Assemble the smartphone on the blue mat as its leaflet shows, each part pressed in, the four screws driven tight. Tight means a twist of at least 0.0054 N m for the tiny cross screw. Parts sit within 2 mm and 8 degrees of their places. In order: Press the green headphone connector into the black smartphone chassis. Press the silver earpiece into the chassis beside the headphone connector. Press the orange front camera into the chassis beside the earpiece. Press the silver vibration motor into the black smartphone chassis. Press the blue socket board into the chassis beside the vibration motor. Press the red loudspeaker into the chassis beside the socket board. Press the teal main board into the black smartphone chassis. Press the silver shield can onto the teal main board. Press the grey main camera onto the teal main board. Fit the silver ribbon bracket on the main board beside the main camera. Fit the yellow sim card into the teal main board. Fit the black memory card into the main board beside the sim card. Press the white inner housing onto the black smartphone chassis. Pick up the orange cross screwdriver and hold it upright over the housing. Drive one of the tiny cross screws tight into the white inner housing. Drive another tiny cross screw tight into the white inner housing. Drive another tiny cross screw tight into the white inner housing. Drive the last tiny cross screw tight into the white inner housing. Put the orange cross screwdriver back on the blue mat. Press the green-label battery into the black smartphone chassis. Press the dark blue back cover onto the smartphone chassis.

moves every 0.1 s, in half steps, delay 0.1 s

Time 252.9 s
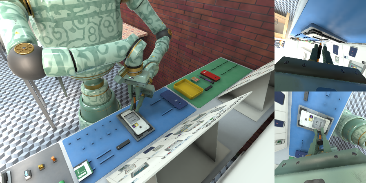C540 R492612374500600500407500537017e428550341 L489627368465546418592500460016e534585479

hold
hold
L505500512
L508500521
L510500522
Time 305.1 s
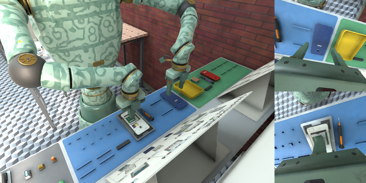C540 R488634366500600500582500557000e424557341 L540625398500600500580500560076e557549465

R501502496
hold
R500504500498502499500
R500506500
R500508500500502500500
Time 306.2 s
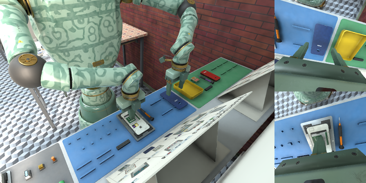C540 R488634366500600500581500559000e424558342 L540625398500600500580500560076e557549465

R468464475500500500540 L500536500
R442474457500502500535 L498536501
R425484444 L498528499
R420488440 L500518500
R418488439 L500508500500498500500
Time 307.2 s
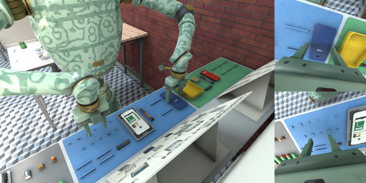C540 R455624341501600500581500558050e389547327 L540634397500600500580500560076e555554463

R469496478
R483496486
R490498493
R493498496
hold
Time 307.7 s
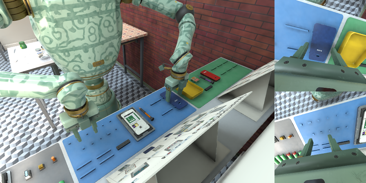C540 R449624336500600500581500558050e381545326 L540635397500600500580500560076e555554463

R498498499
hold
hold
R500500500
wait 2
L499504502
L501508502
L501510502
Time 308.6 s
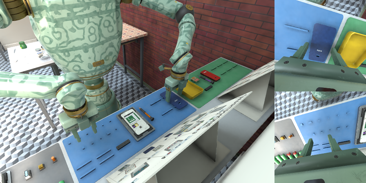C540 R449624336500600500581500558050e381545326 L540635397500600500580500560076e555554463

L500508500
L498506499
L498506499
L500504500
hold
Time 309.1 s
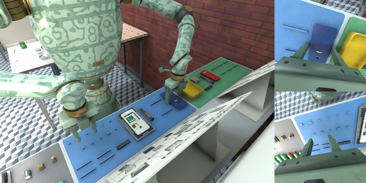C540 R449624336500600500581500558050e381545326 L540637397500600500580500560076e555555463

hold
L499498502500502500489
hold
hold
hold
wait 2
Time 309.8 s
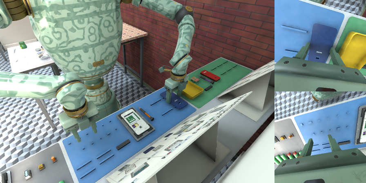C540 R449624336500600500581500558050e381545326 L540637397500600500580500559068e555555463

L492480493
L479464485
L454472467
L430490449
L417498437
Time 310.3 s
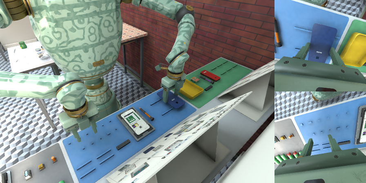C540 R449624336500600500581500558050e381545326 L533633392500600500580500559068e555554459

L413498436
L411498435
L411498435
L409498435
L413498436
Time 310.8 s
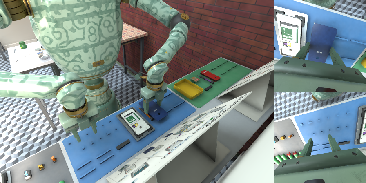C540 R449624336500600500581500558050e381545326 L509632375500600501580499559068e545558438

L421500442
L433500452
L455504469
L476508484
L490508493
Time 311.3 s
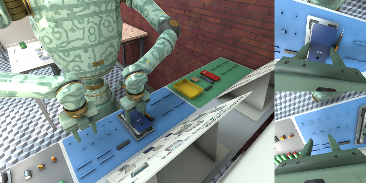C540 R449624336500600500581500558050e381545326 L492633362500600501580499559068e530560421

hold
hold
hold
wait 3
L500502500
L500506500
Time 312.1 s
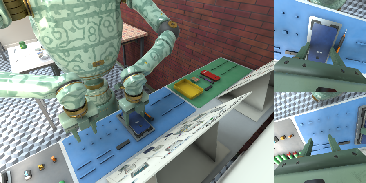C540 R449624336500600500581500558050e381545326 L491634362500600500581500559068e529560421

L498506501
L498504501
hold
L500502500
hold
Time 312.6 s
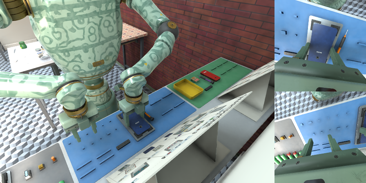C540 R449624336500600500581500558050e381545326 L491635361500600500580500559068e528561421

hold
hold
L499500502
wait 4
L499500502500500500505
hold
hold
hold
L500496500
L500488500
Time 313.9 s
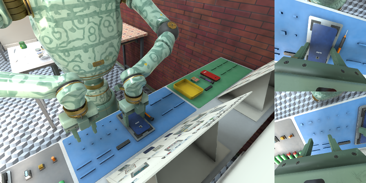C540 R449624336500600500581500558050e381545326 L491635362500600500580500559073e529561421

L500486500
hold
hold
L500498500500498500460
L500498500500498500460
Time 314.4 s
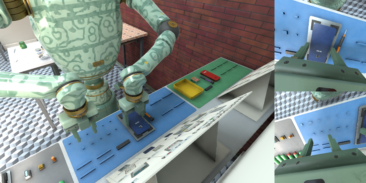C540 R449624336500600500581500558050e381545326 L491634362500600500580500559068e529560421

L500498500500500500478
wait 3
L500500500
L500502500
L499506502
L499506502
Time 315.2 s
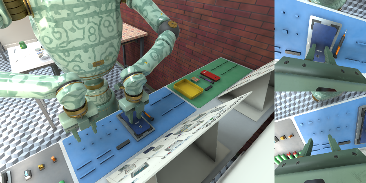C540 R449624336500600500581500558050e381545326 L491634361500600500580500560030e529560420

L500506500
L500506500
L499508502
L499510502
L499514502
L499516502
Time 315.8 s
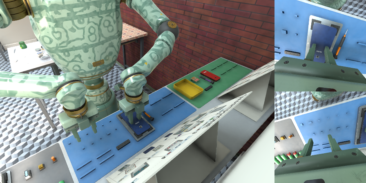C540 R449624336500600500581500558050e381545326 L491635361500600500580500560030e529561421

L499518502
L499520502
L499522502
hold
hold
hold
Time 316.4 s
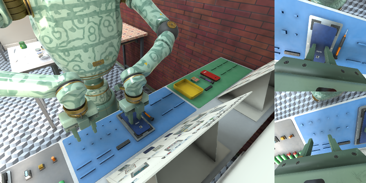C540 R449623336500600500581500558050e381545326 L491635361500600500580500560030e528561421

L499500502
L499480504500500500540
L494452506500500500540
R499498502500498500500 L490436512498500499532
L490440514
R500500500500500500500 L493452510
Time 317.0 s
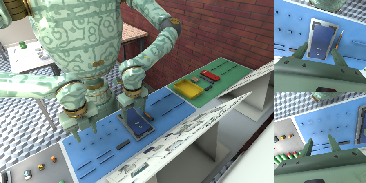C540 R449624336500600500581500559050e381545326 L490627363500600500580500560080e532557421

L496468507
L496482505
L497490503
hold
hold
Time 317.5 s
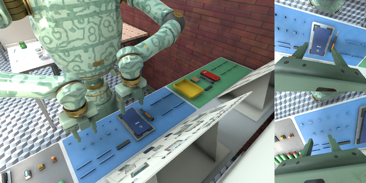C540 R449624336500600500581500559050e381545326 L489619364500600499580500560080e534552420

hold
hold
hold
hold
hold
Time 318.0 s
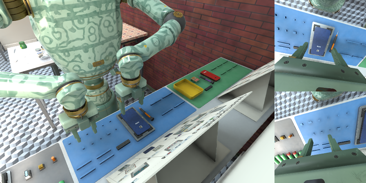C540 R449624336500600500581500559050e381545326 L489619364500600500580500560080e534552420

hold
hold
hold
hold
hold
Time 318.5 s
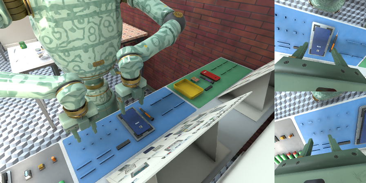C540 R449624336500600500581500559050e381545326 L489619364500600500580500560080e534552420

done
